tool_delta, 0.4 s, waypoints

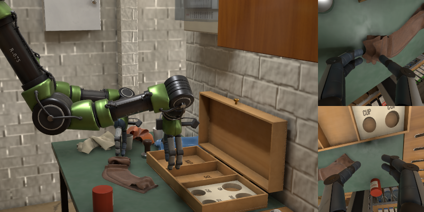R 36 447 1198, 0 100 0, 25 0 -97, 48, tips 0 -33 145, 12 32 147, -12 32 147. L -156 537 1537, -3 91 -41, -7 -41 -91, 36, tips 0 27 145, 12 -26 146, -12 -26 146. Base. Camera 586, 0 23 97, 100 0 0

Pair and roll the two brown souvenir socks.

R500500499500500500499t500500500i500500500m500500500 L499498523494501497499t500500500i500500500m500500500 B500500500
